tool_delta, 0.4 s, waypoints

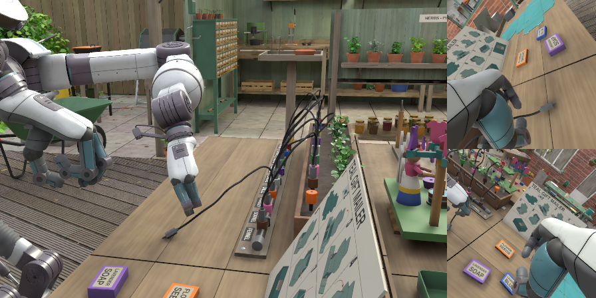R -255 264 683, 0 100 0, 100 0 -5, 10, tips 24 37 133, 26 80 135, 8 54 93. L -87 436 971, 17 98 5, -21 -1 98, 9, tips 24 -37 133, 26 -80 135, 9 -54 93. Base. Camera 499, 0 28 96, 100 1 0

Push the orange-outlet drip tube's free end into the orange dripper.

R500500500500500500501t500500500i500500500m500500500 L549492541500499497500t500500500i500500500m500500500
